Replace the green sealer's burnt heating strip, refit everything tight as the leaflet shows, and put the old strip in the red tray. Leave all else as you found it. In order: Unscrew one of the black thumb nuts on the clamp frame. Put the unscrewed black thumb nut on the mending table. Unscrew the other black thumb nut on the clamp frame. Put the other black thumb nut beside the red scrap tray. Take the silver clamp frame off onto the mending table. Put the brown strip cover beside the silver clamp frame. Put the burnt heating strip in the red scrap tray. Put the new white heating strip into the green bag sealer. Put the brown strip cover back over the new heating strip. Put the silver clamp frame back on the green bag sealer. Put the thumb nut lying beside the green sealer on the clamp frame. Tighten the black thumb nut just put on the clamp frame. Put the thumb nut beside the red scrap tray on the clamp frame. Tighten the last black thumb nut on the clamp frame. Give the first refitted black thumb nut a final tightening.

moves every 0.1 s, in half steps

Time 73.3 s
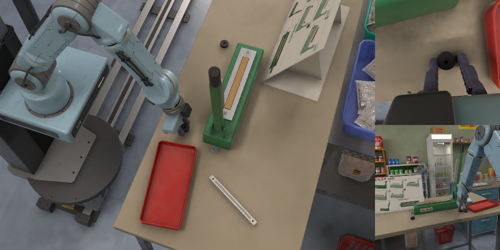C563 R489827418533594489467500406032e428712438

R502498506
R502486506
R502466503
R507444505501506502500
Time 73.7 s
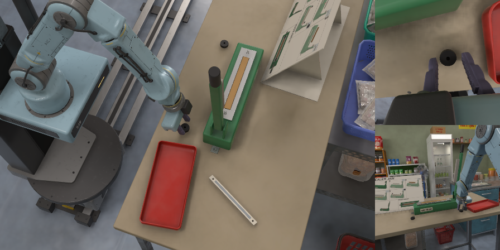C563 R490822419532594489466500406037e425710439

R514430512501514504500
R531432524502526506505e485488542
R551448539505544509500e514506550
R569466553507562512510e547526560
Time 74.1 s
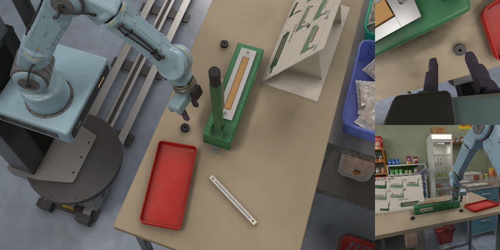C563 R498808425524596484443500418044e423708448

R585480566511574514500e572546566
R591488571514580512505
R591490571515578509500
R588490571516576508505
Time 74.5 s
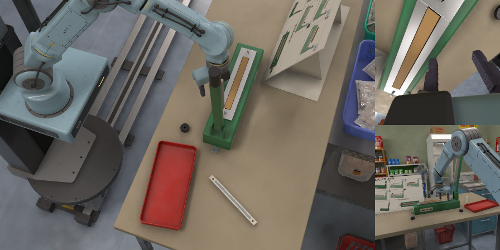C563 R518805440506599485406500465055e439720461

R584492569517572505500
R579492562517568502504
R574492559516564500500
R569494553513558497500
